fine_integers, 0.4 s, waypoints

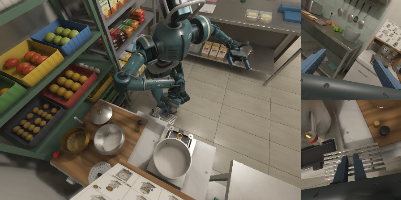R 418 -293 122, 31 -56 -77, -87 -50 2, 13. L 403 287 207, 86 -51 -7, -48 -84 25, 110. Base. Camera 716 -508 863, -49 21 -84, 48 88 -6
41798,-29330,12237,23071,-13251,8229,1317,40347,28682,20725,19600,-2726,17046,11000,0,0,0

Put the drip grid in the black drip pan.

51034,-26066,9865,23950,-12309,8492,17,40344,28642,20738,19597,-2739,17040,11000,2,-7,0
